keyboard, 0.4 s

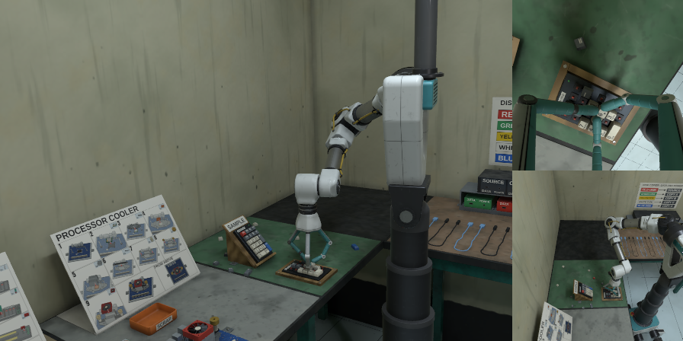R 137 714 1464, 0 100 0, 77 0 -64, 10, tips 0 -5 167, 13 5 168, -14 7 168. Base. Camera 724, -1 24 97, 100 6 0

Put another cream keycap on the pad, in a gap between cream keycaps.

> f2 x10
